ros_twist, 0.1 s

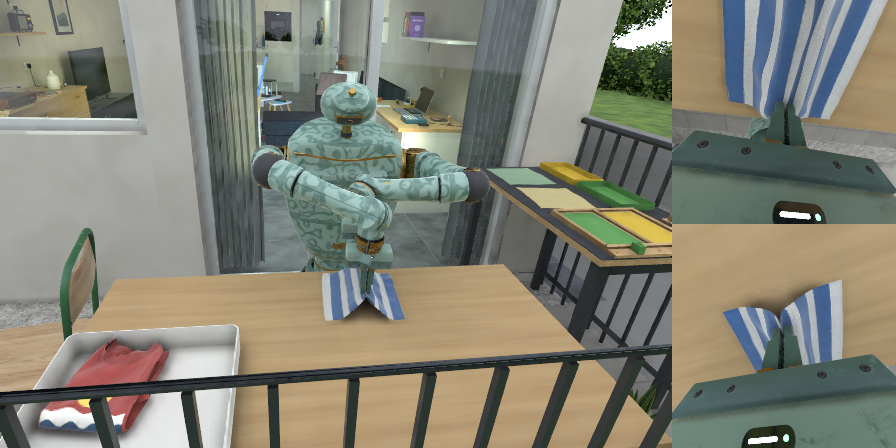R 562 31 857, -1 0 -100, -2 -100 0, 3. L 413 32 857, 2 0 -100, -2 -100 0, 3. Base. Camera 1443 -123 1461, -90 7 -43, 6 100 4

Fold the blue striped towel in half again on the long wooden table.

right_twist: {linear: {x: 0.010, y: 0.038, z: 0.063}, angular: {x: 0.00, y: 0.00, z: 0.00}}
right_gripper: {position: 0.000}
left_twist: {linear: {x: 0.008, y: 0.042, z: 0.071}, angular: {x: 0.00, y: 0.00, z: 0.00}}
left_gripper: {position: 0.000}
cmd_vel: {linear: {x: 0.000, y: 0.000}, angular: {z: 0.00}}
